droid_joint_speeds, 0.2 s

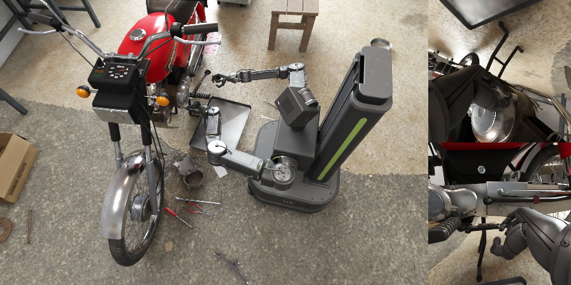R joints -10 67 -4 103 20 -5 97, 549 -390 246, 62 59 -52, 78 -51 36, 7, tips 15 25 90, 15 53 91, 5 36 62, -8 33 55, -18 33 50. L joints 86 -6 -109 71 12 -48 -27, 644 -166 280, 100 6 5, -8 76 64, 14, tips 13 -20 105, 13 -58 106, 5 -36 62, -8 -34 55, -18 -33 50. Torso joints 13. Base. Camera 161 655 1551, 19 -44 -88, -96 -26 -7

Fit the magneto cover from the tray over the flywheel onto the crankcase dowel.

[0.77, 0.45, -1.18, -0.30, -0.09, 0.60, -0.03, 0.90, 0.000, 0.000, 0.000, 0.000, 0.000, 0.000, 0.000, 0.000, 0.000, 0.000, 0.000, 0.000, 0.000, 0.000, 0.000, 0.00, 0.00, 0.00, 0.00, 0.00, 0.00, 0.00, 0.83, 0.000, 0.000, 0.000, 0.000, 0.000, 0.000, 0.000, 0.000, 0.000, 0.000, 0.000, 0.000, 0.000, 0.000, 0.000, 0.000, 0.000, 0.000, 0.00]
